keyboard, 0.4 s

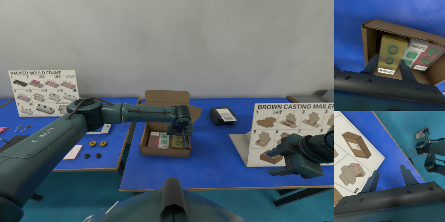R 378 402 185, -9 98 19, -45 13 -88, 60. L 57 475 354, 1 96 26, -100 0 7, 56. Base. Head 2 40. Camera 544, 0 64 76, 100 0 0

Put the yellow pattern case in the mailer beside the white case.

L> f37 x5
